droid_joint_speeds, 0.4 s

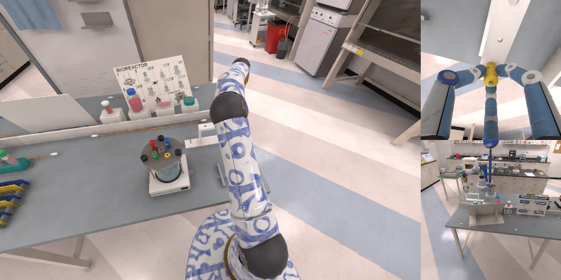R joints -10 49 -43 63 32 80 -15, 622 -116 148, -1 0 -100, 97 -23 -1, 15, tips 0 -15 146, 14 8 146, -12 7 146. Torso joints 528. Base. Head -12 48. Camera 17 135 690, 66 -14 -74, -21 -98 0

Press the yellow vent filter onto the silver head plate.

[0.00, 0.00, 0.00, 0.00, 0.00, 0.00, 0.00, 0.92, 0.000, 0.004, -0.002, -0.004, -0.001, -0.007, 0.004, -0.004, -0.007, 0.000, 0.000, 0.000, 0.000, 0.00, 0.00]
